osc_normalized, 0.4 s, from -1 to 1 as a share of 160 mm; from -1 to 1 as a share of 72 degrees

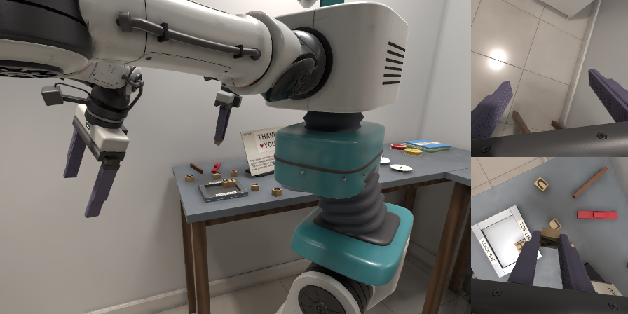R 466 -62 977, 25 6 -97, 42 -91 5, 27. L 389 432 958, 41 23 -88, 91 -6 41, 115. Base. Camera -171 593 1174, 62 -73 -29, -76 -65 -1

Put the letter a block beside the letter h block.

[-0.195, 0.313, -0.384, -0.182, 0.226, 0.300, 0.67, 0.000, 0.000, 0.000, 0.000, 0.000, 0.000, -0.80, 0.000, 0.000, 0.000]
